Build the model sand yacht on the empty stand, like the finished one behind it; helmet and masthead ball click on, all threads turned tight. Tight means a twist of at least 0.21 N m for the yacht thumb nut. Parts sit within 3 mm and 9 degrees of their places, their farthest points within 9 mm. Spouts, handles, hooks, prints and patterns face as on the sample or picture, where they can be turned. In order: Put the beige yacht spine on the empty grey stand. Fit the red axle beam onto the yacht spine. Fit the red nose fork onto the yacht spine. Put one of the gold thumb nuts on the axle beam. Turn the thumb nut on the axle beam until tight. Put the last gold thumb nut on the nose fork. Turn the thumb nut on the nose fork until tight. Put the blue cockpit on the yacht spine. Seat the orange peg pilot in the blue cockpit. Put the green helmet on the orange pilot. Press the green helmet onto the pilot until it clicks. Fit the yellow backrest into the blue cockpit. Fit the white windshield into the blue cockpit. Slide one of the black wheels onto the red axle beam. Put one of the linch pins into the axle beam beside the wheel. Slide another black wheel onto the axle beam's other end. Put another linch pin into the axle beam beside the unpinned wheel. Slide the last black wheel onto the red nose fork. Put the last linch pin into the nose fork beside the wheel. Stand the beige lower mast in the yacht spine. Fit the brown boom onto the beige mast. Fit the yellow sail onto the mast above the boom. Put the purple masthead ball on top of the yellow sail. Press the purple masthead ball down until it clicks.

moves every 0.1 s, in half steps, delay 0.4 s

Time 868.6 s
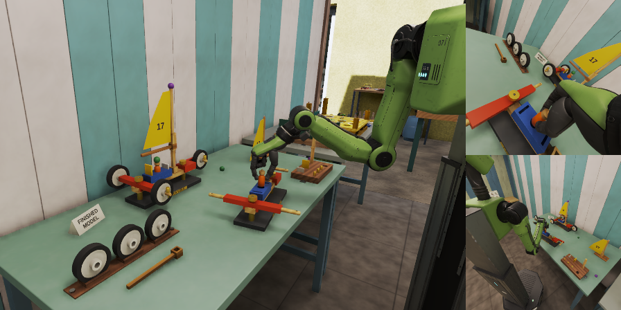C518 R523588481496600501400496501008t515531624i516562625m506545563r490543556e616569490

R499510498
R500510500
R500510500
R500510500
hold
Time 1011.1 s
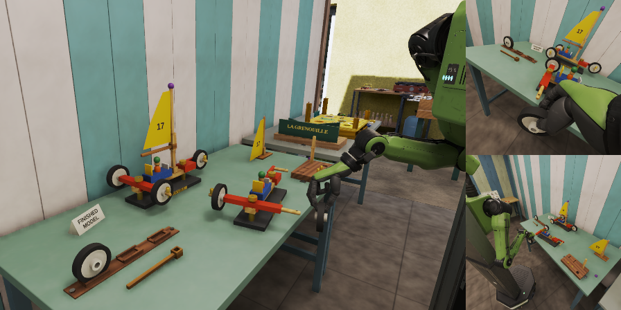C518 R564597450491596474407501537007t515536624i525557625m506558625r489543556e663559462

hold
hold
hold
hold
R503500501
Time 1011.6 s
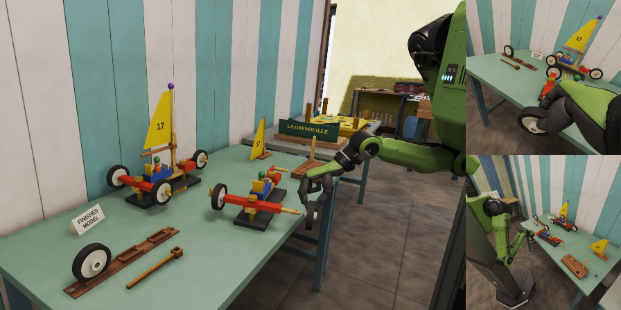C518 R556595447484595473407495537007t515536624i525557625m506558625r489543556e660561461

hold
R500500500500500500500t503518494i497489496
hold
hold
R498500501500502500500
R492500503497504499500
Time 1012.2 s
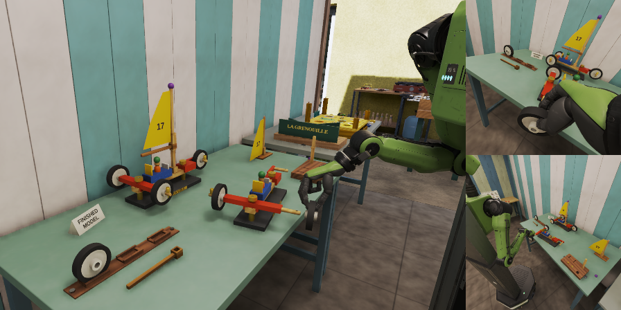C518 R556595448484595473407495537007t515536624i525557625m506558625r489543556e660561461

R489500504496506499500
R489500504496506499500
R491500505
R491500505
R491500503
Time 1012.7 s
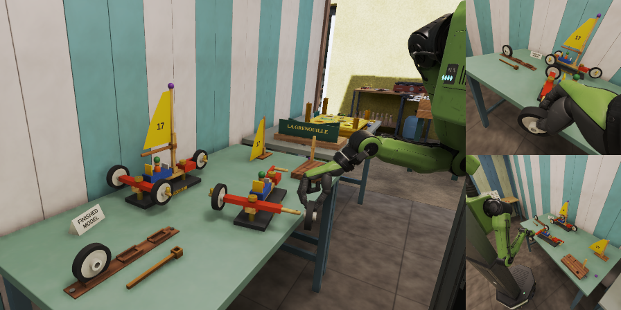C518 R555595448484595472408495538007t515535624i524557625m506557625r489543556e659561461

R491498503502500499500
R489498504
R489498504
R491500503
R491500503
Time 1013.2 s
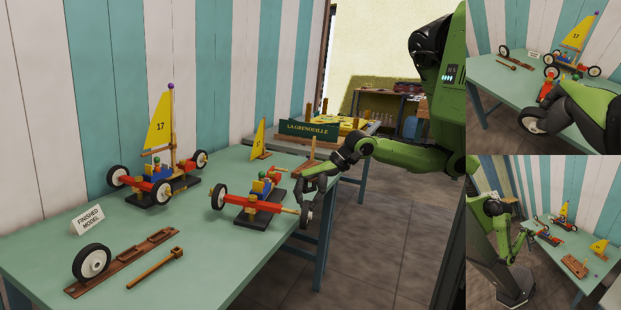C518 R553596449483594471409496541007t515535624i524557625m506557625r489543556e657562462

R491500503502500499500
R491500503
R491498503
R489498504502500499500
R489500504
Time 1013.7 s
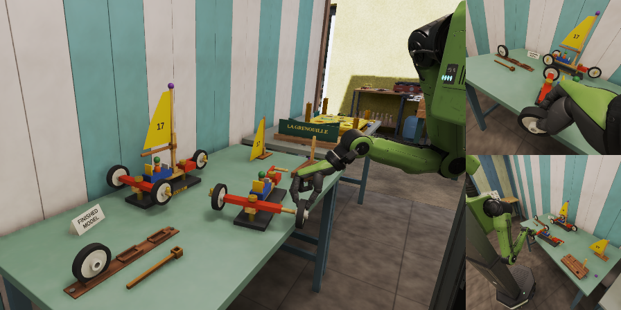C518 R550596450483595472409496541007t515535624i524557625m506557625r489543556e654563463

R491500503
R491500503
R491498503502500499500
R491498503
R491500503
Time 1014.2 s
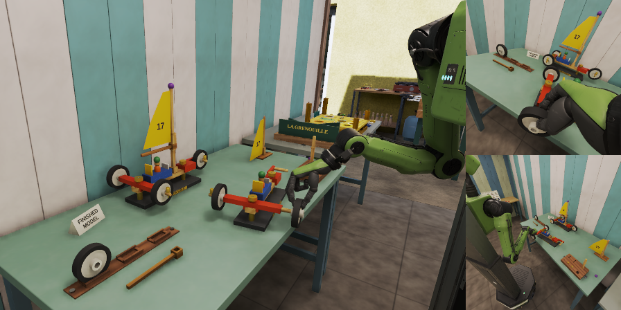C518 R547596451484595473409496541007t515535624i524557625m506557625r489543556e650564464

R491500503
R491500503502500499500
R489498504
R489498504
R491500503502500499500
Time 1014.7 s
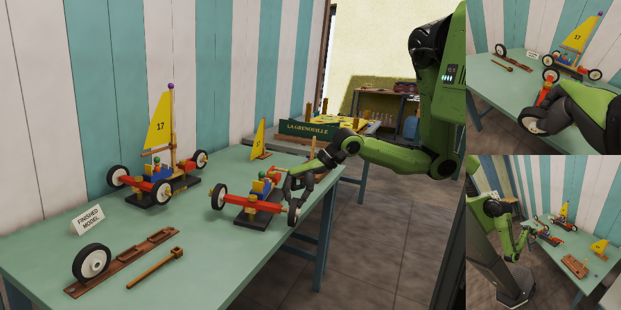C518 R545595452484595474409496541007t515535624i524557625m506557625r489543556e647565464

R491500503
R491498503
R491500503
hold
hold
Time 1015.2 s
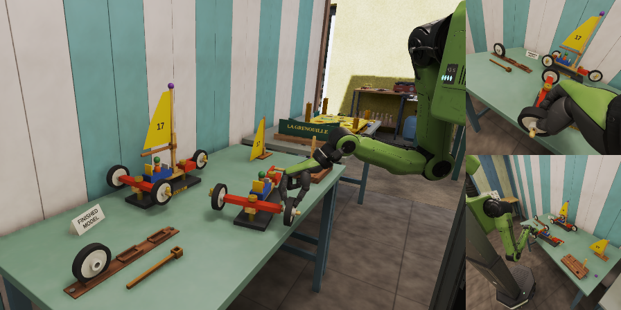C518 R542595453485596475409496541007t515535624i524557625m506557625r489543556e644566465

hold
Rt502511497i499494498m500495498
Rt500502500i500499500m500499500
Rt500499500i500501500m500501500
Rt500498500i500502500m500502500
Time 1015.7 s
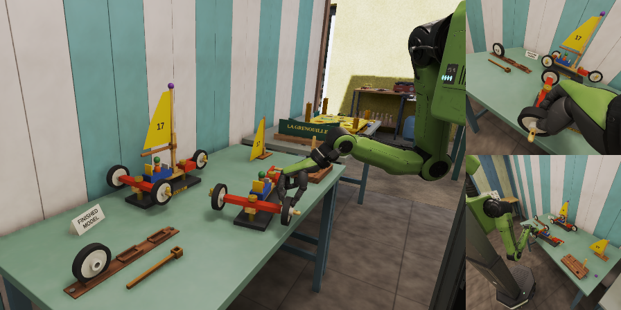C518 R541595453485596476409496541007t515535624i524557625m506557625r489543556e642567465

Rt500497499i500503499m500504499
Rt500494500i500507500m500506500r500499502
Rt500490500i500511500m500510500r500499505
Rr501497506
Rt501495500m500505500r501498506
Rm500502500r501499505
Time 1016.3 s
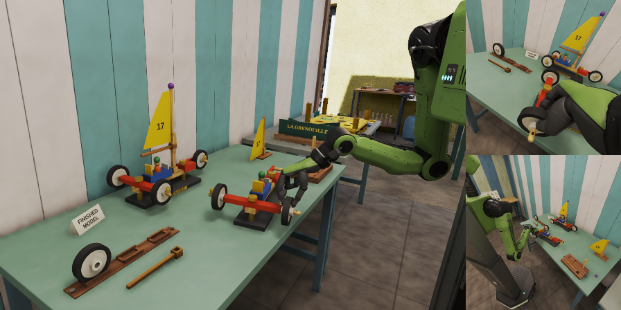C518 R541595453485596476409496541012t514532624i524559625m506560625r489543556e642567465

hold
Rr500500502
hold
hold
R500486500
